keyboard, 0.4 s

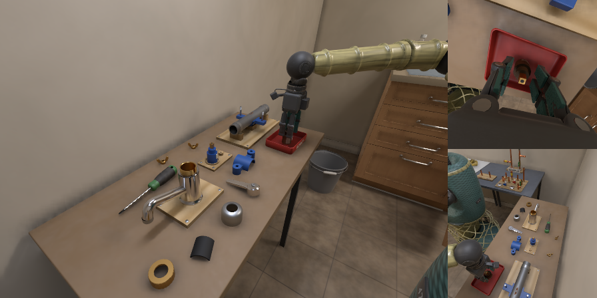R 247 359 737, 0 100 1, 58 -1 82, 44. Camera 1199, 0 52 86, 100 0 0

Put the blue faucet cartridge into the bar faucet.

> a1 r20 x1
